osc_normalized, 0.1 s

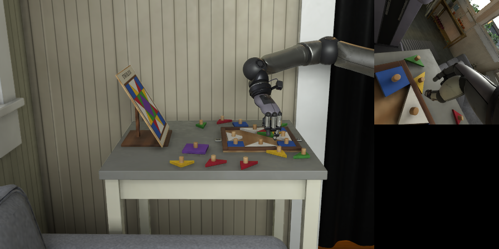R 447 -41 59, 0 0 -100, -53 85 0, 16, tips 13 20 105, 13 59 106, 5 37 61, -8 33 55. Base. Camera 363 1117 406, 27 -93 -27, -96 -27 -2

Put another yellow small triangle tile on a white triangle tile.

[-0.018, 0.004, -0.027, -0.004, 0.004, 0.010, 0.60, 0.000, 0.000, 0.000, 0.000, 0.000, 0.000, 0.000, 0.000, 0.000, 0.000, 0.000, 0.000, 0.000, 0.000, 0.000]
